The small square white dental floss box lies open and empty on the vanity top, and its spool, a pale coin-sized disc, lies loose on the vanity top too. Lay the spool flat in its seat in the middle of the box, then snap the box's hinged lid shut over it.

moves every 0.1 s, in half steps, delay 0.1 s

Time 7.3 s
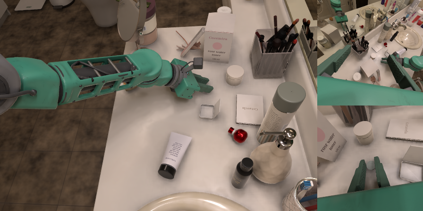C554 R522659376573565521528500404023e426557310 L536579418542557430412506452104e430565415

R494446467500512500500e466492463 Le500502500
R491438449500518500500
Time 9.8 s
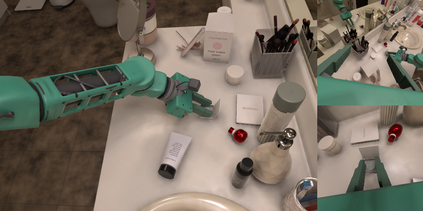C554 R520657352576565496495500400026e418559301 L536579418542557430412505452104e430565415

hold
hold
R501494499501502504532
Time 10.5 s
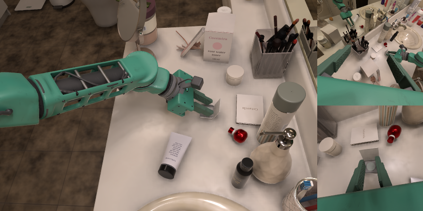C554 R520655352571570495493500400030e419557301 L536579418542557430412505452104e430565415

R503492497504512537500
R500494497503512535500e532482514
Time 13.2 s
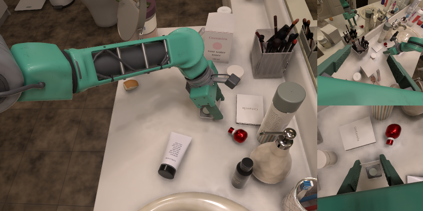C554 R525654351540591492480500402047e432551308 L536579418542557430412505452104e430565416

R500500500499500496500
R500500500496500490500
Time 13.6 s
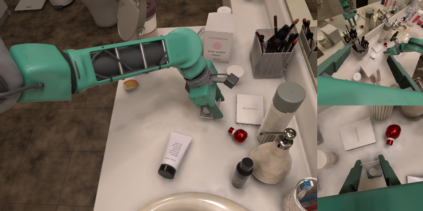C554 R525654351543590491480500402045e431551307 L536579418542557430412506452104e430565416

R494496500494500467500
R494496500491500464500
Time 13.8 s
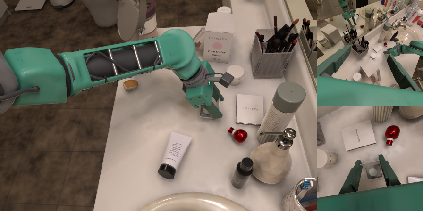C554 R525654351550586490479500402045e428553306 L536579418542557430412506452104e430565416

R496496501491500464500
R497498503494500464500
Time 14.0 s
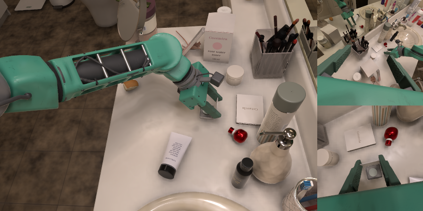C554 R524653351560579487479500402045e425556305 L536579418542557430412505452104e430565416

R496498501494500464500
R494498500493500466500
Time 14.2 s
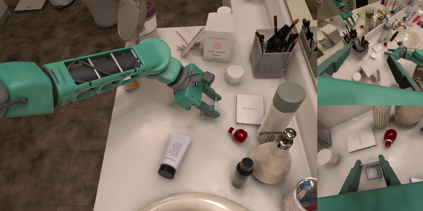C554 R524653351569571486479500402045e422558305 L536579418542557430412505452104e430565416

R494500500493500471500
R497500500495500480500
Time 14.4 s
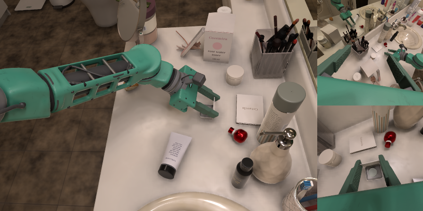C554 R524652351577562484479500402045e420560305 L536579418542557430412505452104e430565416

R499500501498500489507
hold
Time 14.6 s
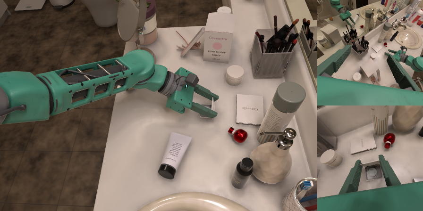C554 R523652351582555483479500402045e420562305 L536579418542557430412505452104e430565416

R500502500
hold
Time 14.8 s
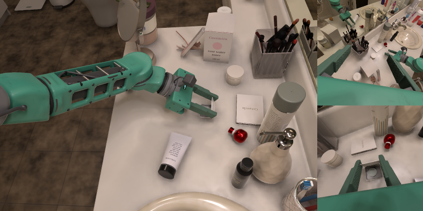C554 R523652351583553483480500402045e420562305 L536579418542557430412506452104e430565416

hold
hold
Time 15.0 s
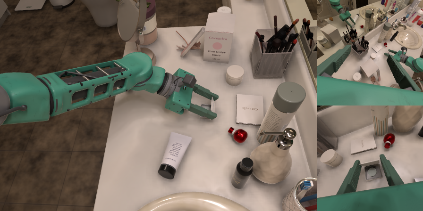C554 R523652351583553483480500402052e420562305 L536579418542557430412505452104e430565416

R503492500501500501500
R509480497503500506500
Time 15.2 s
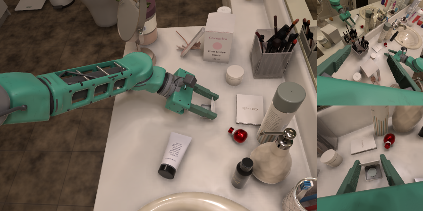C554 R523652351583553483479500402052e420562305 L536579418542557430412506452104e430565416

R514470498503500509482
R513472496501500510500
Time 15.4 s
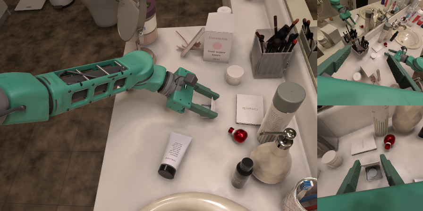C554 R524651351582555483479501402052e419562304 L536579418542557430412505452104e430565416

R510478499
R504488499500500503500
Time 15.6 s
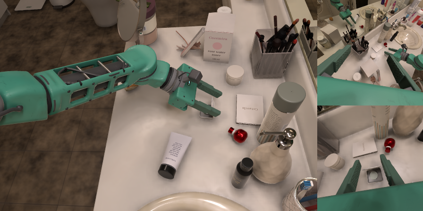C554 R525648351580558483479500402052e419561303 L536579418542557430412505452104e430565416

hold
hold
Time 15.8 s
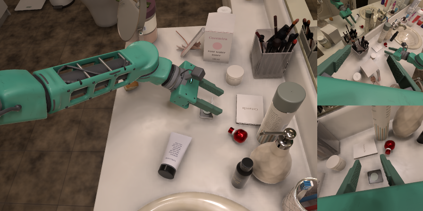C554 R526646351579558483479500402052e419560303 L536579418542557430412505452104e430565416

hold
R501500501500500500466
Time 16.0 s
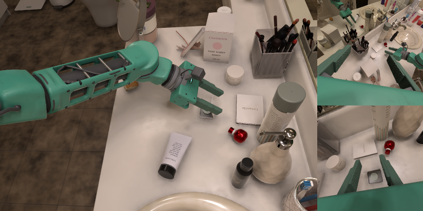C554 R526646350579559483479500402046e419560303 L536579418542557430412505452104e430565416

hold
hold
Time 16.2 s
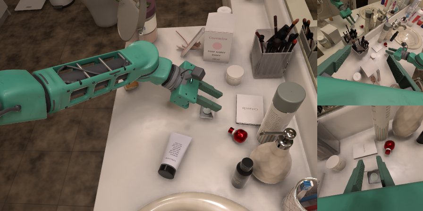C554 R526646350579558483479500402028e419560303 L536579418542557430412505452104e430565416

hold
hold
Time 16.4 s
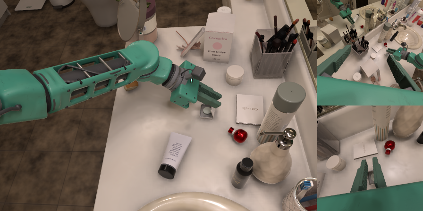C554 R526646351579559483479500402011e419560303 L536579418542557430412506452104e430565416

R493506501
R481514504
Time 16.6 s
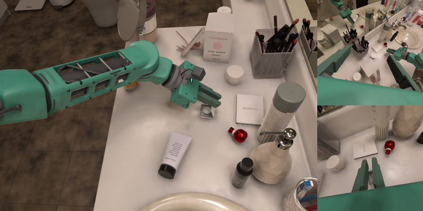C554 R526646351579559483479500402012e419560303 L536579418542557430412505452104e430565416

R470520506
R466524507
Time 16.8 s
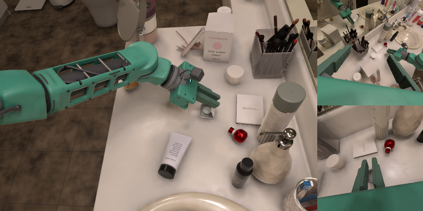C554 R524647351579559483479500402012e419560303 L536579418542557430412506452104e430565416

R470528506
R477534505
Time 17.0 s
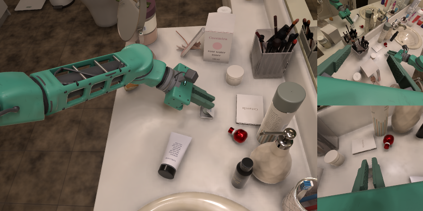C554 R521650351579559483479500402012e418561303 L536579418542557430412505452104e430565416

R484532504
R490526501
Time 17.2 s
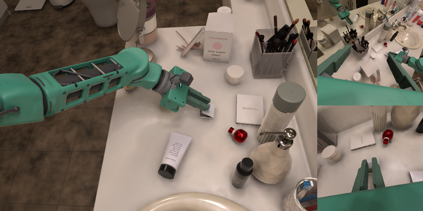C554 R518653352579558483479500402012e418562304 L536579418542557430412505452104e430565416

R494518500
R494516497
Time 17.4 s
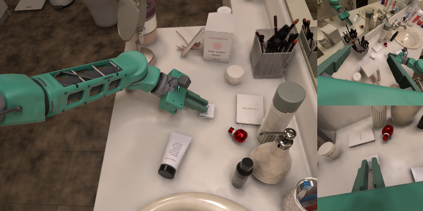C554 R517655352580558483479500402012e418562305 L536579418542557430412506452104e430565416

R494520497
R493524496
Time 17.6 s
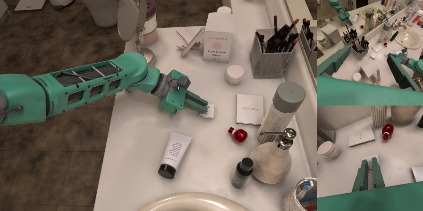C554 R517656352580558483479500402012e418562305 L536579418542557430412506452104e430565416

R492526494
hold
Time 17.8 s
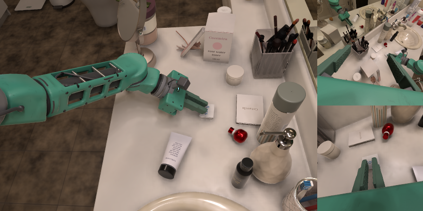C554 R517656352580557483479500402012e418562305 L536579418542557430412506452104e430565416

hold
R497510497
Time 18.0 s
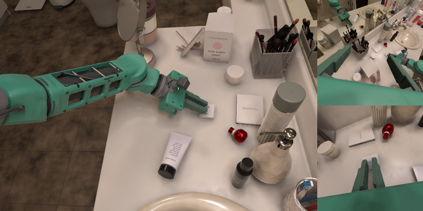C554 R517656353580557483479501402012e418563305 L536579418542557430412506452104e430565416

R500494503500500506514
R494470505
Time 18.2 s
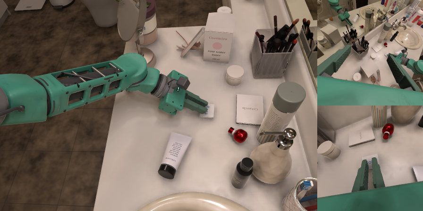C554 R517656353580558483479500402012e418563305 L536579418542557430412506452104e430565416

R484442509501498501540e475484474 Le500502500
R461428509
